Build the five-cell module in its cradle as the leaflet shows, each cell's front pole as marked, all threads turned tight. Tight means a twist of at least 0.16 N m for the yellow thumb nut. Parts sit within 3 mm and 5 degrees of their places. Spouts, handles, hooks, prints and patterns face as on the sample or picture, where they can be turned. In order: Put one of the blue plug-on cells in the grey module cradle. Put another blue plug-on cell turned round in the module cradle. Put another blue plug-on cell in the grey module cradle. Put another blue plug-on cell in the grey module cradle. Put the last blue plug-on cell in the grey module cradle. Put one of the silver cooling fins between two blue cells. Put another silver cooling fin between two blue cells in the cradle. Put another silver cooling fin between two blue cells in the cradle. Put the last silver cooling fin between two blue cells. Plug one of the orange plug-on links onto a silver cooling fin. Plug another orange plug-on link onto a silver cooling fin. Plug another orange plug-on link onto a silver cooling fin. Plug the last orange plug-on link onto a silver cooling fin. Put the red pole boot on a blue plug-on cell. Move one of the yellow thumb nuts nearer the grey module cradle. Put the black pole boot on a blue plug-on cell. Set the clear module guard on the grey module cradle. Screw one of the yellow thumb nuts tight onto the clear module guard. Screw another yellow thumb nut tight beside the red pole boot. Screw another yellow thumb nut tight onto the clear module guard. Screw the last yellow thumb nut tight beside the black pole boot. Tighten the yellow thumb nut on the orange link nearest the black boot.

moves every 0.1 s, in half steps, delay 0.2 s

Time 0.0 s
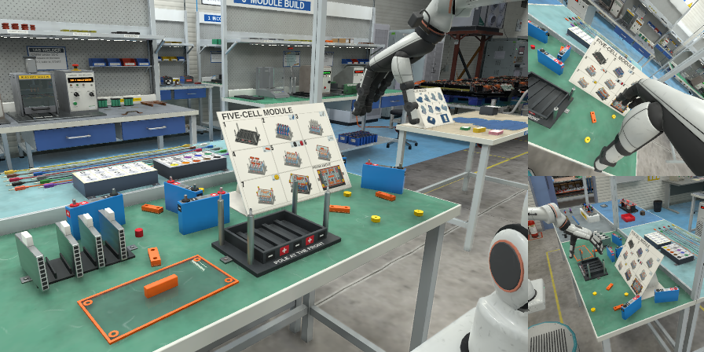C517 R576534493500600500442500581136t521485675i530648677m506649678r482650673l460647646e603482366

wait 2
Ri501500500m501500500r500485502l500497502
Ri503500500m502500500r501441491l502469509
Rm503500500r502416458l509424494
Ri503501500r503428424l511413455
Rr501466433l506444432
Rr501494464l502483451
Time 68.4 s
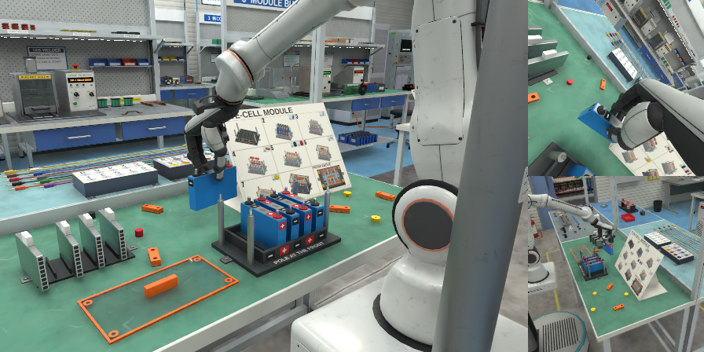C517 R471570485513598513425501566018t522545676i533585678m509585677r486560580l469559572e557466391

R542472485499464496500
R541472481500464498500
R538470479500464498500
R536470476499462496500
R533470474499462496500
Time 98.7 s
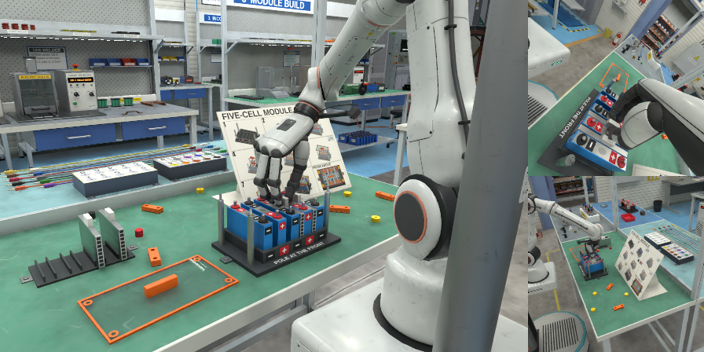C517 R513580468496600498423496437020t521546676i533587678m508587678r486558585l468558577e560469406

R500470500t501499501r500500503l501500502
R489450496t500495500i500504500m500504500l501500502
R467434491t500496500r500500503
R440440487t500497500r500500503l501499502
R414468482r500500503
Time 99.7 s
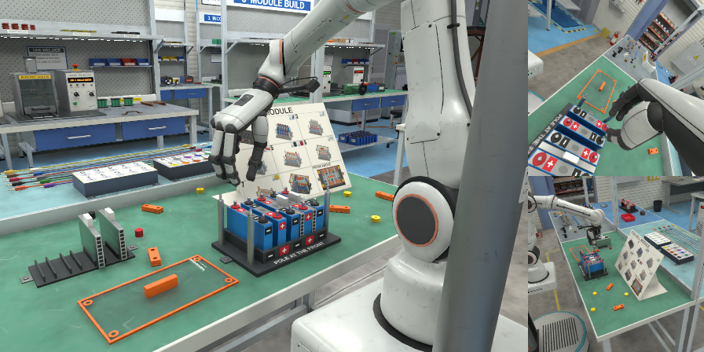C517 R486565463498600498422497437029t521541677i533591678m509591678r486557593l470555585e556468402

R395502480
R399502479502500502500
R397502478
R399502479501502504500
R397502479501502504500
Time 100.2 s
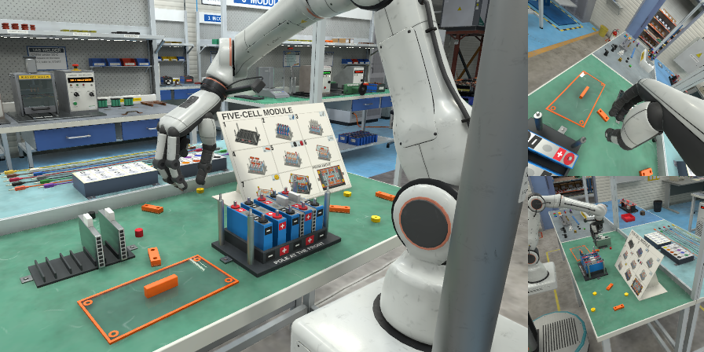C517 R458566457500600498422499437029t521541677i533591678m509591678r486557593l470555585e546471407

R397502479
R397502479503502503500
R397502479
R397500479500502502500
R405506480500502502500
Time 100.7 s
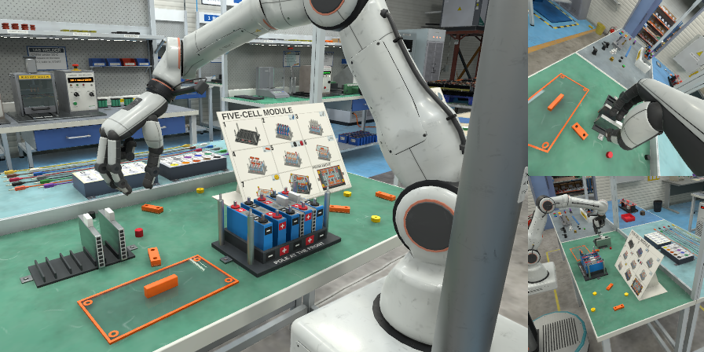C517 R429567451500600499421500438029t521541677i533591678m509591678r486557593l470555585e531478411

R412514482
R436522487
R470526494
R494522499
hold
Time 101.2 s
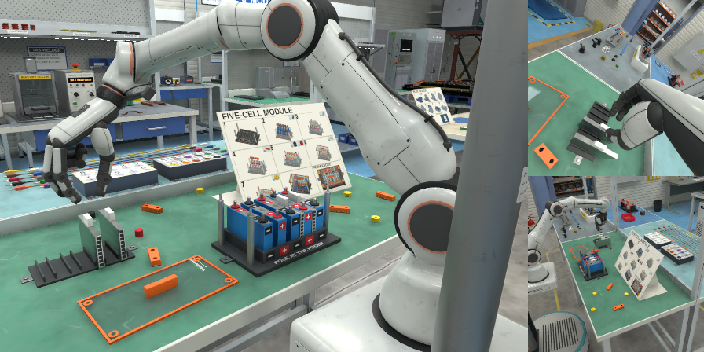C517 R407571446501600499421501439029t521541677i533591678m509591678r486557593l470555585e515489415

hold
hold
hold
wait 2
R504498501
hold
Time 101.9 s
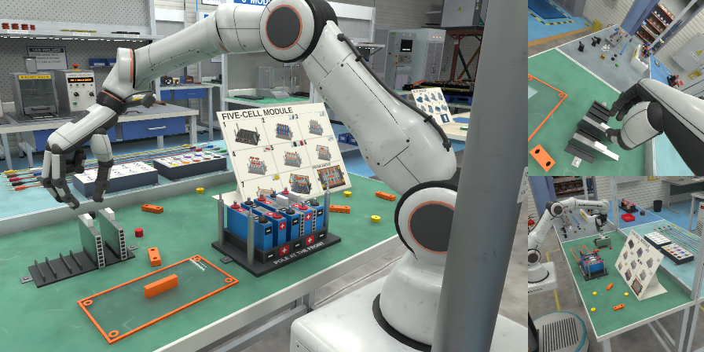C517 R407573446500600499421499439029t521541677i533591678m509591678r486557593l470555585e515490415

hold
hold
R504510499
R504524499
R502534500502500500500
R502536500
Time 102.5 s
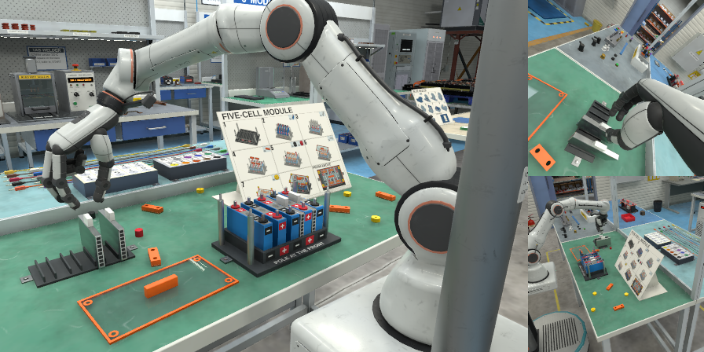C517 R407574446500600499421499439029t521541677i533591678m509591678r486557593l470555585e515490415

R504528499500500500500
R504520499t500504500i500497500m500497500
R502512500t500506500i500495500m500495500
R502508500t500506500i500495500m500495500
R504502499t500506500i500495500m500495500
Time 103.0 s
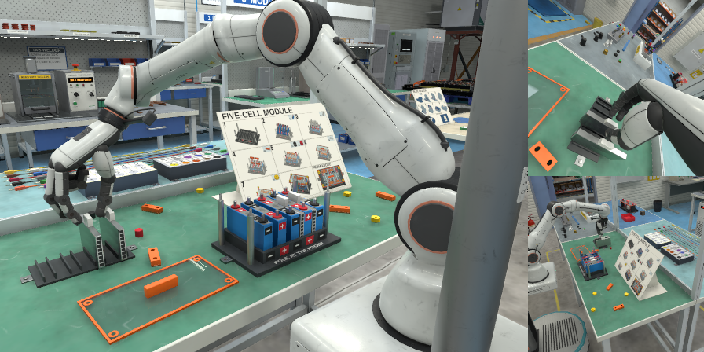C517 R407582446500600500421500439028t521542677i533591678m509591678r486557593l470555585e514491416

Rt500505500i500495500m500495500
Rt500505500i500494500m500495500
Rt500505500i500494500m500495500
Rt500505500i500494500m500495500
Rt500508497i500496498m500497498l500500499
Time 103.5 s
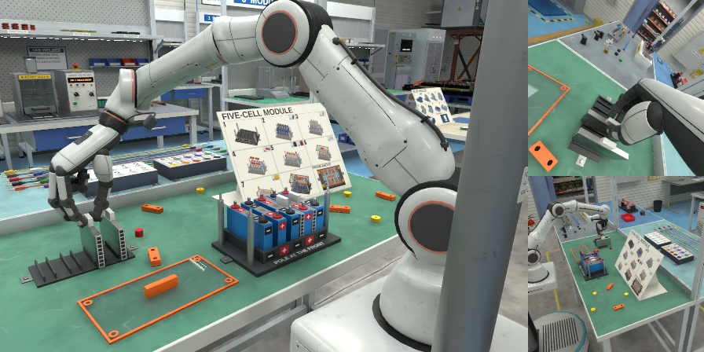C517 R407584446500600500421500439010t522551677i533582678m509583678r486557593l470555585e513492416

Rt502523491i498489495m500491495r500501497l500501497
Rt504538483i496483492m499484491r500500496l501500496
Rt505541481i496480492m498481490r500500496l501501496
Rm498481490r500500496l501501496
Rr500500496l501501496
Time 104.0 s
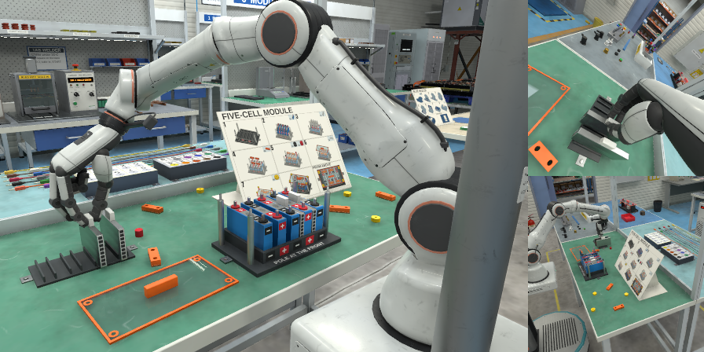C517 R407584446500600500421500439005t522554676i534580678m509581678r486557591l470556582e513492416

Ri495480491r500501496
R502486500r500501496l500501497
R502466500r499501496l500501497
R506436501
R513414501r499501497l500501497
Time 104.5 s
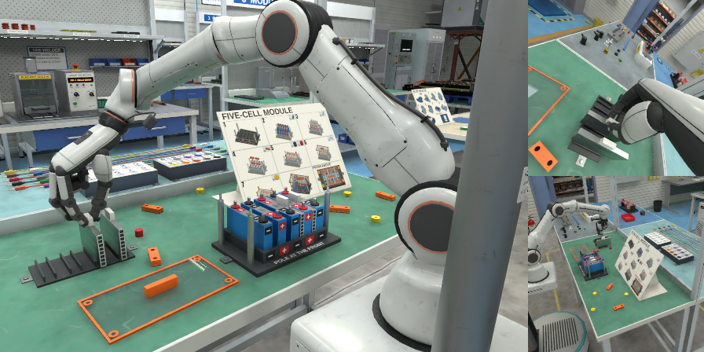C517 R407583446500600500421500439004t521554676i533580678m508581677r486558585l470557577e513492416

R523398501
R540398504
R559406508502500500500t506539482i497479491r500502498l500501499
R578422510502500502500
R594444510
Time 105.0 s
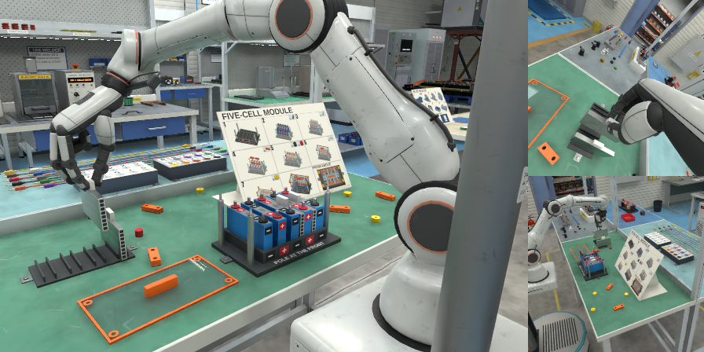C517 R411561447500600500421500439004t521554676i533580678m508581677r486558581l469559573e520485413

R605462514500500500500
R612480514
R614492514502500498500
R612498514502500500500
R614500514
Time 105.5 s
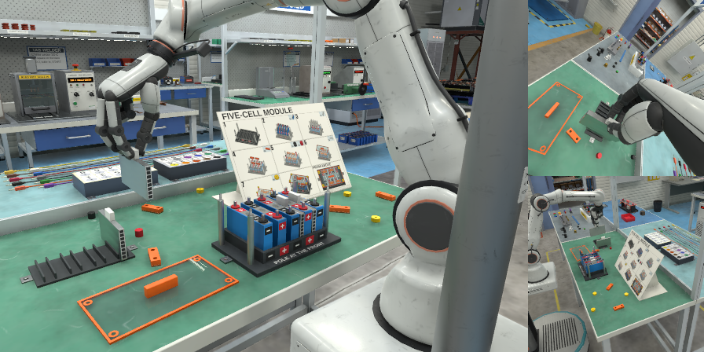C517 R436547451497600502421499439004t521554676i535579678m508581678r486560579l469560572e539473406

R616502514502500498500
R616502514
R614502514502498498500
R614502516502498498500
R614502516502500498500
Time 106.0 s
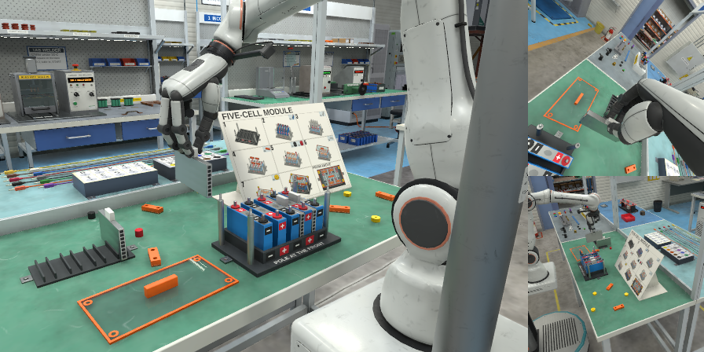C517 R466547455495600504420499440004t521554676i535579678m508581678r486560579l469560572e555467396

R616502514502500498500
R609506513502500498500
R601512513502500498500
R574522510
R538530506
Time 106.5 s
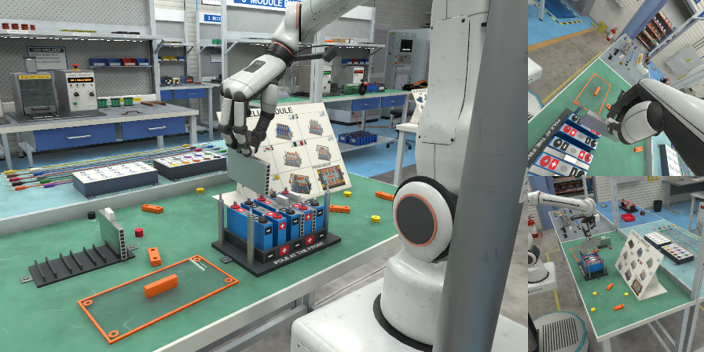C517 R496548460493600507421498439004t521554676i535579678m508581678r486560579l469560572e564465387

R513526501
R504512499
hold
R502500500
hold
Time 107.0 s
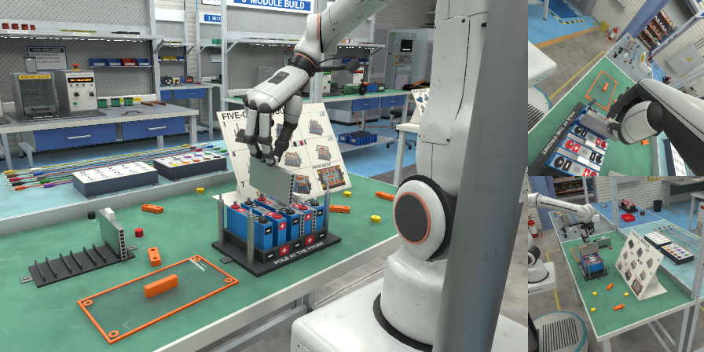C517 R506553461494600507421499439004t521554676i535579678m508581678r486560579l469560572e565465386

hold
hold
hold
Rt507539482i494479491m499480490r500501500
R500500498
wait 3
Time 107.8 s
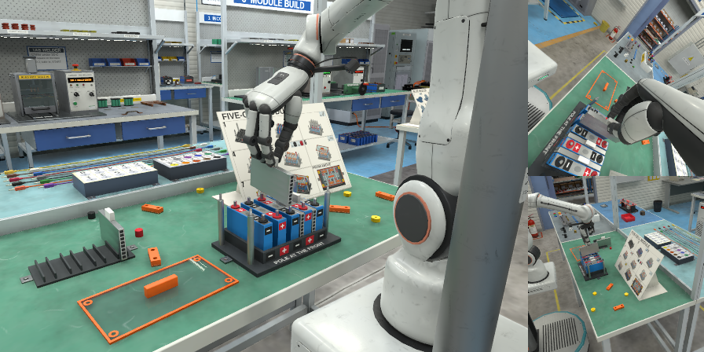C517 R506554461494600507421500439004t521554676i533580678m508580677r486561580l469560572e565465386

R504506499499502504500
R504514501498502509500
R504528501
R502540502
R502550500
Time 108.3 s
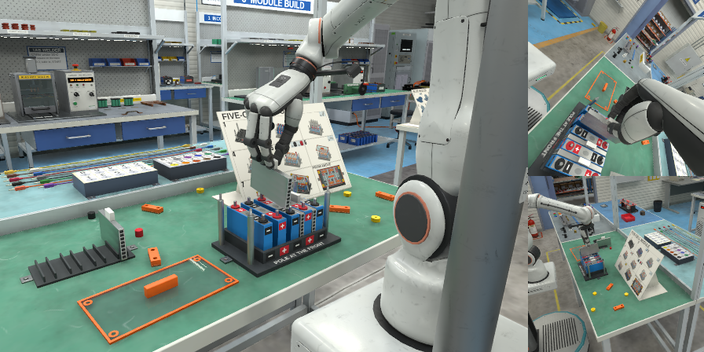C517 R506555461491599506420497440004t522554676i532580678m508580677r486561580l469560572e565465386

R502554500500500500500
R503558497
R500544498
R500530498
R502524500
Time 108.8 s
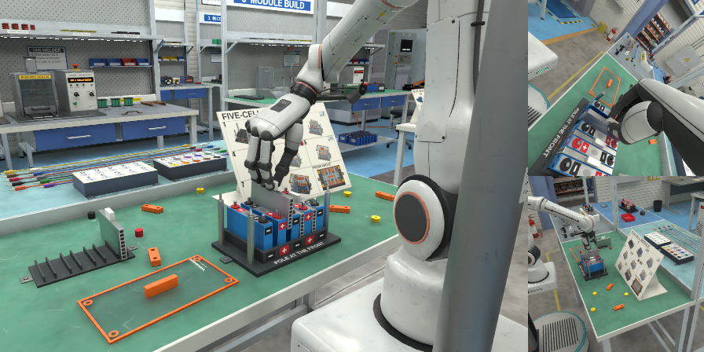C517 R507569461491599505420496440004t521554676i532580678m508580678r486561580l469560572e564465391

R505518495
R508516492
R503516497498500498500
R500522502492500493500
R497528505490500492500t506539482i497480492m499481490
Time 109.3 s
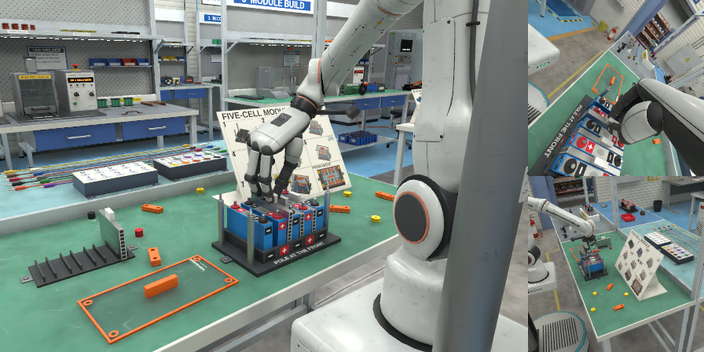C517 R507575461490599506420496440004t521554676i532580678m508580678r486561580l469560572e563466393

R497530505490500492500
R502526502492500493500
R507518494
hold
hold
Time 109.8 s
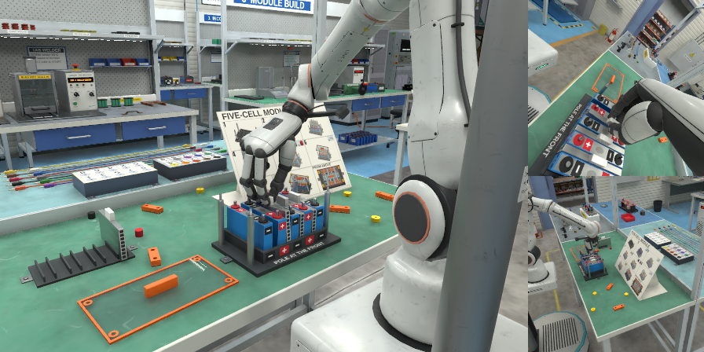C517 R504578463496600499420496440004t519555676i532580678m507581678r486561580l469560572e560467401

R510500492
R510484492
R507470492
R503456497
R502450500
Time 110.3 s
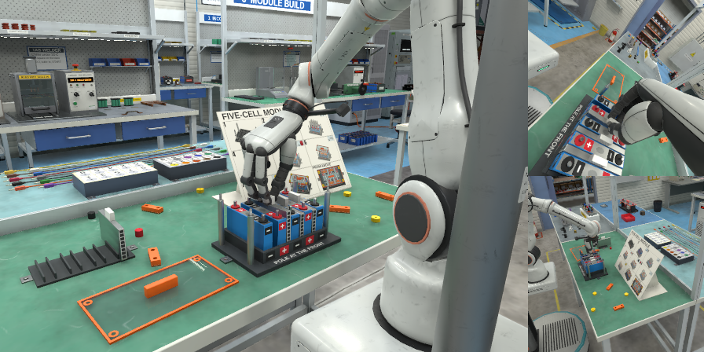C517 R505577463496600498420496440004t520555676i532580678m507581678r486561580l469560572e560467400

R500452500
R502452500
R502452500
R502452500
R500456500
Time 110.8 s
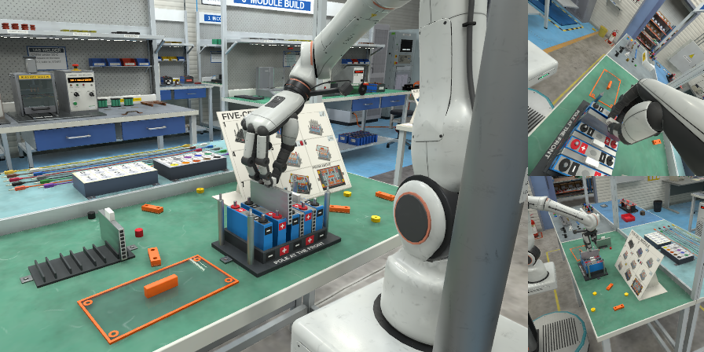C517 R506565462496600499420496440004t520555676i532580678m507581678r486561580l469560572e562466395

R500462500
R502472500
R502484500
hold
Rt504539482i497479491
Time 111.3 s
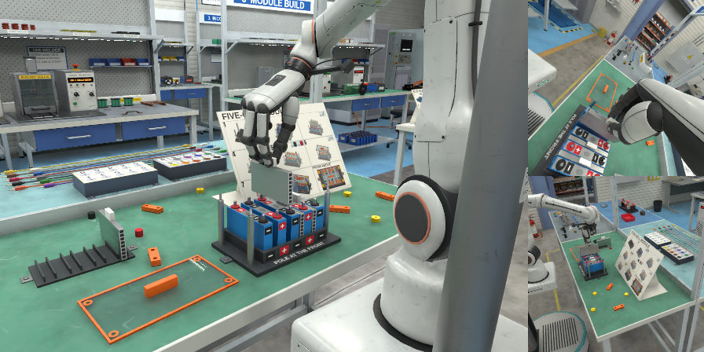C517 R506554462496600499420496440004t521555676i532580678m507580678r486561580l469560572e563465392

hold
hold
R503500497505500505500
R507500494510498510500
R510500490513498512500
R508502492513496512500
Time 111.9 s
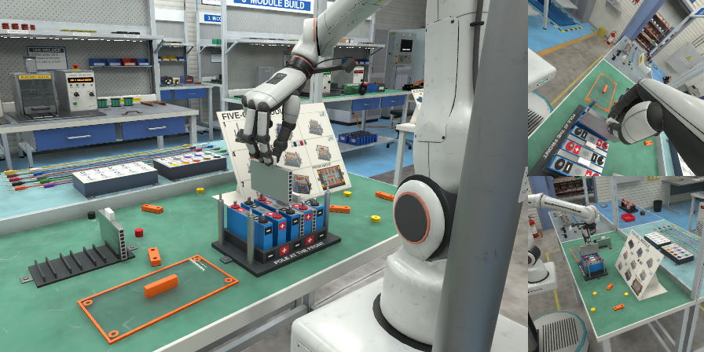C517 R506554462494600501420496440004t520555676i532580678m507581678r486561580l469560572e563465391

R507510494510496508500
R503520497505498505500
R502532498
R502540500500500502500
R502550500
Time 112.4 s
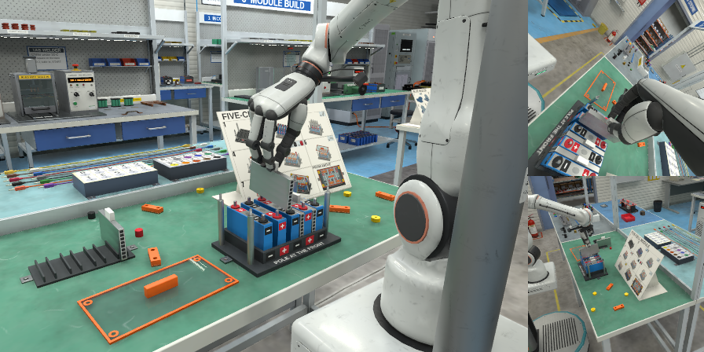C517 R507558461486599509422494438004t520555676i532580678m507581678r486561580l469560572e565465386

R502554498
R502550498
R502538498
R502528500
R502520500
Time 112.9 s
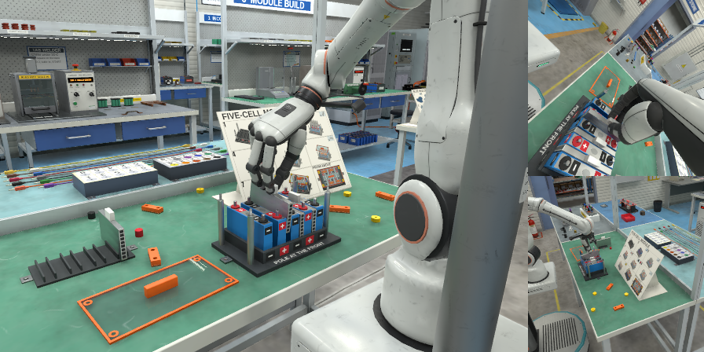C517 R507571461485599509422494438004t520555676i532580678m507581678r486561580l469560572e564465390

R505518495
R507518492
R503516497497500497500
R497516505495500495500
R492516510492500493500
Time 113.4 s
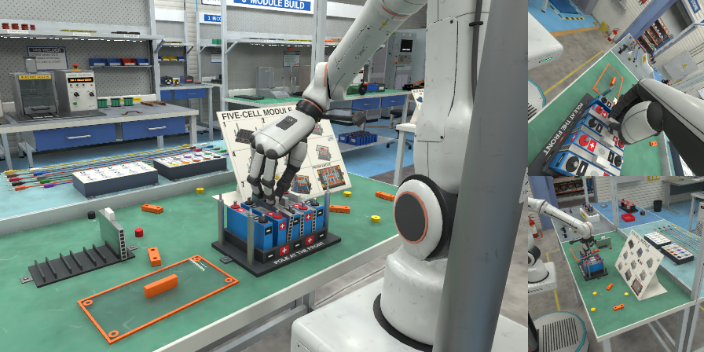C517 R508577460485599509422494438004t520555676i532580678m507581678r486561580l469560572e564465392

R492514512490500492500
R495508507
hold
hold
R502502502t501520493i499489496m500490496
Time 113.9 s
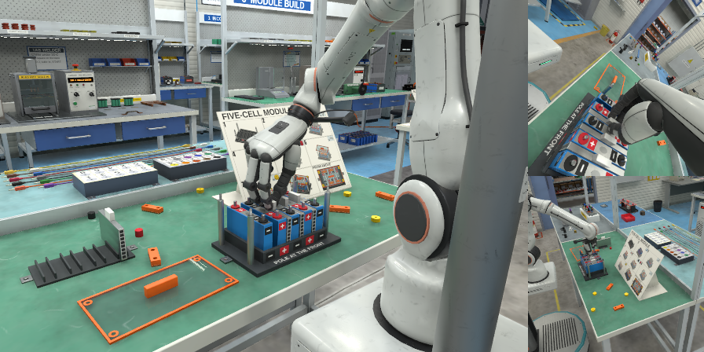C517 R506580462491600502422494438004t520555676i532580678m507581678r486561580l469560572e561467399

R502500502t501500500i500500501m500499500
R502498502t500499500i500501500m500501500
R502498500t500499500i499501500m500501500
Rt500499499i499502499m500502499
Rt500498499i500502499m500502499
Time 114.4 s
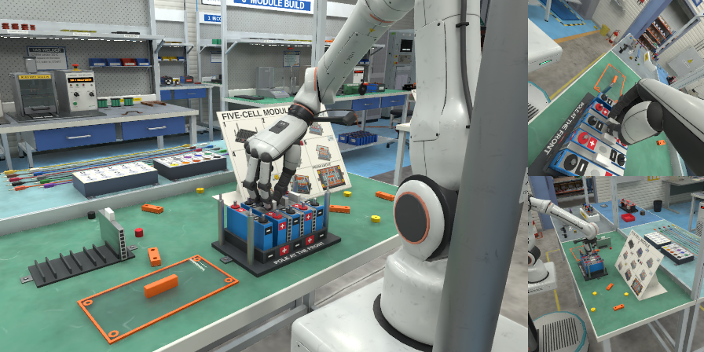C517 R506580462491600503422495438008t520553676i532582679m508582679r486561580l469560572e561467399

R500498500t500493500i501506499m500506499r500499502l501497503
Rt501493501i502505500m501505500r500497509l500498504
Rt501495501i502503500m501503500r500499507l501497508
Ri501500500m501499500r500499504l500500505
Rt501497501r500500503l501499503
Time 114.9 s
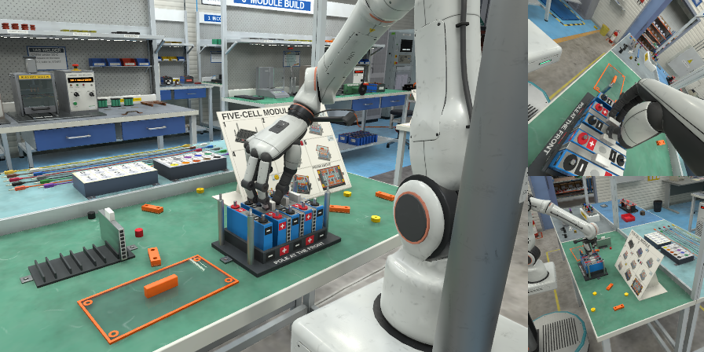C517 R506580462491600503422494438019t521548676i533588678m508589678r486558585l469557576e561467399

R502488500i500499500l500500502
R500468500t501496501r500500503l501500502
R485448499t501492501i500503500m500504500r500500503l501500502
R458434497t500495500i500504500r500500503l501500502
R429442493498500498500t500498500l500500502
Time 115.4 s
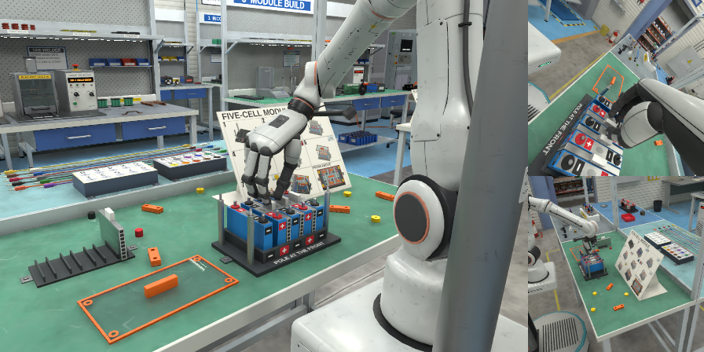C517 R505575462491600503422495438021t522544677i533587678m509587678r486558590l469556582e562466398

R406468492497500497500r500499502l500499502
R394492491499500496500
R390502491500500498500
R390502491500500500500
R388502492500500500500
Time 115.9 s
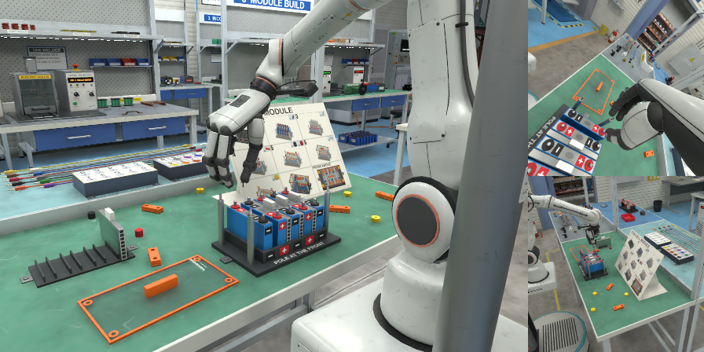C517 R480566460495600502422497438029t522541677i533591678m509591678r486557593l470555584e555467400

R390502491
R390502491498500502500
R390502491498500500500
R390504491
R390504491500502502500
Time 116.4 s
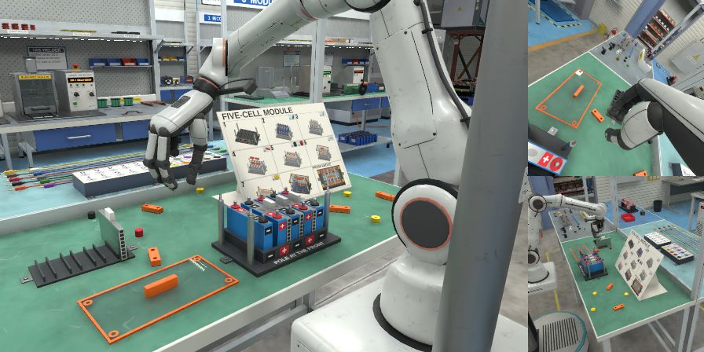C517 R452566458498600500422498437029t522541677i533591678m509591678r486557593l470555584e544472407

R390502491500502500500
R398506492
R404514492500500502500
R429520495500500502500
R465528499
